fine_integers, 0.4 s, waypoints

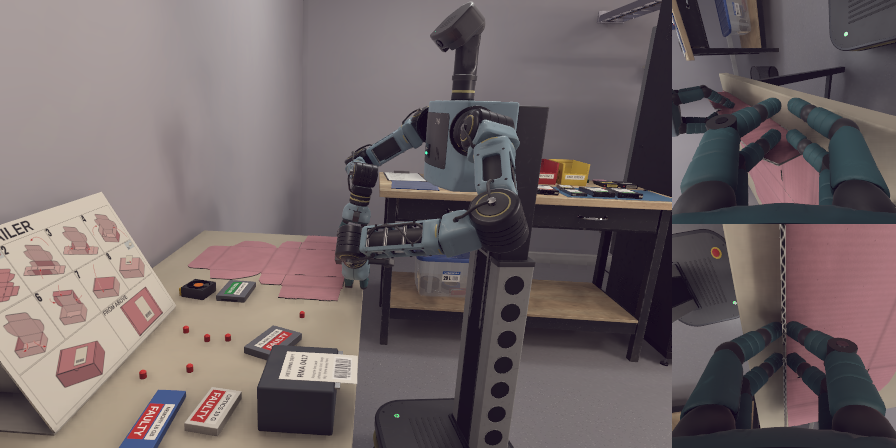R 337 -53 51, 15 -3 -99, 97 -16 16, 0, tips 18 -8 132, 19 9 132, -19 9 132, -19 -7 132. L 336 149 39, -20 -76 -61, 15 59 -79, 5, tips 19 11 131, 19 -10 131, -19 -11 131, -19 10 131. Base. Camera 497 1247 464, -9 -96 -25, -100 8 3
33694,-5329,5137,22981,19515,1492,29,1825,-752,13181,1857,896,13190,-1857,938,13155,-1857,-748,13182,33566,14950,3880,-3422,-27052,13225,504,1857,1089,13123,1857,-1036,13068,-1857,-1063,13092,-1857,1032,13093,0,0,0

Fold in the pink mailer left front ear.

34093,-5361,4537,23512,19977,765,16,1826,1578,11716,1857,-2477,10903,-1857,-2264,10939,-1857,2594,10814,33566,14950,3880,-3420,-27051,13224,525,1857,1082,13125,1857,-1063,13084,-1857,-1133,13099,-1857,1047,13104,34,-66,3
